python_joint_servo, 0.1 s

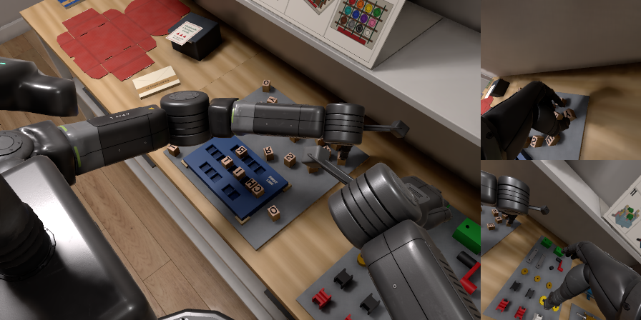R joints 132 58 -111 128 -103 74 -109, 434 -211 1032, 0 0 -100, 100 0 0, 96, tips 15 -12 123, 21 106 124, 4 106 125, -13 107 122, -28 104 102. L joints 73 2 -70 62 25 -99 92, 616 32 841, 0 0 -100, -74 -67 0, 14, tips 15 -27 124, 15 -67 125, 6 -43 74, -10 -40 66, -21 -39 59. Torso joints 249. Base. Camera 115 -338 1612, 32 52 -79, 77 -63 -11
right.servo_j([2.297, 1.021, -1.937, 2.236, -1.801, 1.287, -1.894])
right.gripper.move(0.096)
right.move_thumb(0.015, -0.012, 0.123)
right.move_index(0.021, 0.106, 0.124)
right.move_middle(0.004, 0.106, 0.125)
right.move_ring(-0.013, 0.107, 0.122)
right.move_little(-0.028, 0.104, 0.102)
left.servo_j([1.282, 0.029, -1.220, 1.088, 0.440, -1.731, 1.608])
left.gripper.move(0.014)
left.move_thumb(0.015, -0.027, 0.124)
left.move_index(0.015, -0.067, 0.125)
left.move_middle(0.006, -0.043, 0.074)
left.move_ring(-0.010, -0.040, 0.066)
left.move_little(-0.021, -0.039, 0.059)
torso.move(0.249)
base.move(0.000, 0.000, 0.000)

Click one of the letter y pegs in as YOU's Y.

left.servo_j([1.271, 0.029, -1.224, 1.081, 0.433, -1.717, 1.611])
left.move_thumb(0.015, -0.026, 0.125)
